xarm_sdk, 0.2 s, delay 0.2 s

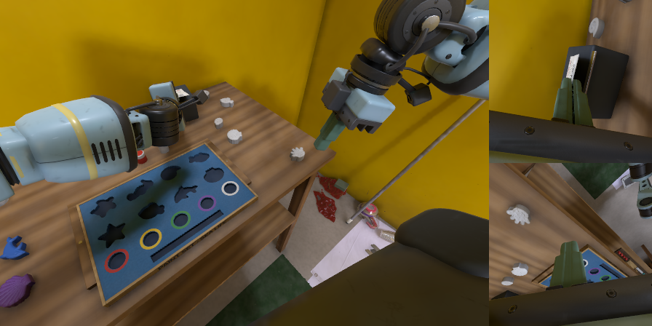R 420 -287 142, 8 24 -97, -95 32 0, 0. L 766 -59 109, 93 -23 -29, -30 -2 -95, 0. Base. Head -24 48. Camera 217 -32 405, 61 -27 -74, -41 -91 0
right.set_servo_cartesian([420.4, -287.3, 142.2, -179.9, 14.9, -108.5])
right.set_gripper_position(0)
left.set_servo_cartesian([765.5, -59.2, 108.5, -106.7, -4.9, -102.5])
left.set_gripper_position(1)
base.move(0.0, 0.0, 0.0)
head.move(-23.9, 48.0)

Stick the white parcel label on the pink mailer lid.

right.set_servo_cartesian([456.9, -235.7, 140.4, -179.9, 14.9, -108.5])
left.set_servo_cartesian([732.1, -34.8, 163.6, -106.6, -4.9, -106.2])
left.set_gripper_position(2)
base.move(-0.1, 0.2, 0.0)
